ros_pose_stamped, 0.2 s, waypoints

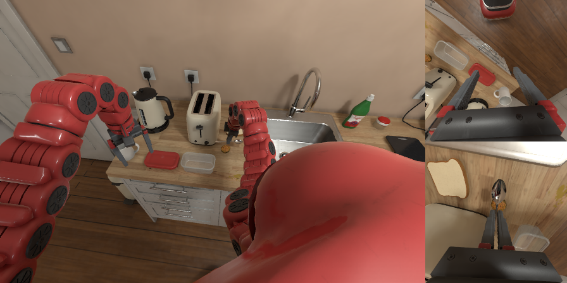R 572 -478 86, 22 -2 -98, -74 65 -18, 5. L 589 -71 275, 0 0 -100, 0 100 0, 80. Camera 146 -49 772, 52 -40 -76, -61 -79 0
right_pose: {position: {x: 0.5718, y: -0.4779, z: 0.0859}, orientation: {x: -0.417, y: 0.902, z: -0.054, w: 0.096}}
right_gripper: {position: 0.0052}
left_pose: {position: {x: 0.5890, y: -0.0709, z: 0.2754}, orientation: {x: 0.000, y: -1.000, z: -0.001, w: 0.002}}
left_gripper: {position: 0.0800}

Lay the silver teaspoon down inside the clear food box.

right_pose: {position: {x: 0.5685, y: -0.4028, z: 0.0952}, orientation: {x: -0.434, y: 0.895, z: -0.041, w: 0.097}}
right_gripper: {position: 0.0000}
left_pose: {position: {x: 0.5897, y: -0.0701, z: 0.2752}, orientation: {x: 0.000, y: -1.000, z: -0.001, w: 0.001}}
